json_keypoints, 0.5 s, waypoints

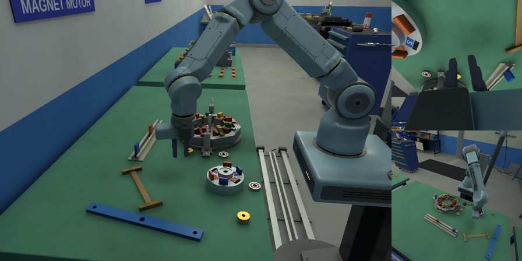R 557 191 81, 0 0 -100, 97 24 0, 20. Base. Camera 450 920 498, 9 -90 -43, -99 -10 1
{"arm": {"points": [557.5, 190.9, 201.2, 537.7, 186.2, 81.3, 576.3, 195.7, 81.1]}, "base": [0.0, 0.0, 0.000]}

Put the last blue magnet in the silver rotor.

{"arm": {"points": [716.9, 102.3, 197.2, 696.9, 103.7, 77.2, 737.1, 101.2, 77.2]}}
